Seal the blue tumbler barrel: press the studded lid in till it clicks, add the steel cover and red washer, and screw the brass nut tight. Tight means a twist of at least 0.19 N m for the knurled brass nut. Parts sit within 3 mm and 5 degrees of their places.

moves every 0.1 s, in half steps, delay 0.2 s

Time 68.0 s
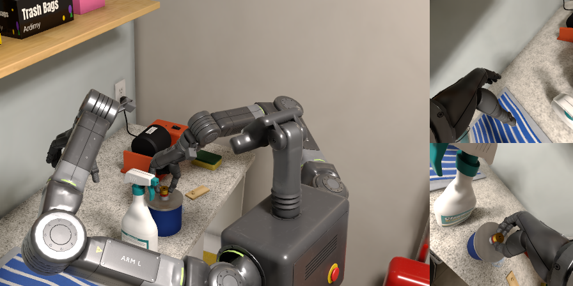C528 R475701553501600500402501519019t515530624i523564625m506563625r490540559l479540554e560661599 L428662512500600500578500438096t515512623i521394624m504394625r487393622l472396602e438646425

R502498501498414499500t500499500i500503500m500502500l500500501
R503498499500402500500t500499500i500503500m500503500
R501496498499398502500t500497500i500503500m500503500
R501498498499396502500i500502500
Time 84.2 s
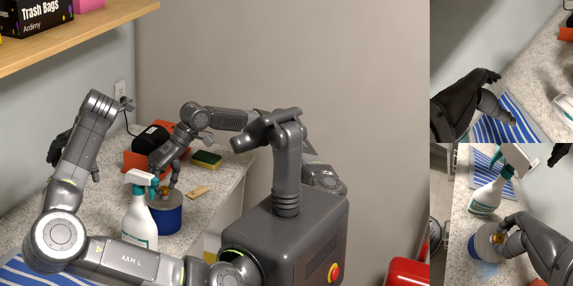C528 R475701554501600500423501437029t514525624i524568626m506569625r490540560l479540555e560674601 L428662512500600500578500438096t515512623i521394624m504394625r487393622l472396602e438646425

R501498498499384502500t500505500i499494500m500495500e410496459
R501498498502386501500t500505500i500494500
R501496498502428501500t500504500i500494500m500495500
R503498499501488498500t500501500i500498500m500499500
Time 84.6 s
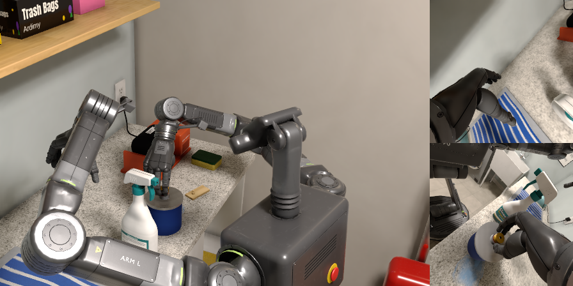C528 R475701554500600499494499400026t515526624i524567626m506567625r490540565l478539559e544678595 L427663512500600500578500438096t515512623i521394624m504394625r487393622l472396602e438647425

R504498501503550499500t501509498i499496499m500497499r500500499l500500499
R504498501502590501500t501517495i499492497m500494497r500500497l501500497e576498541
R504498501502610501500t503521493i499490496m500492496
R504498501500616500500r500500497l501501497
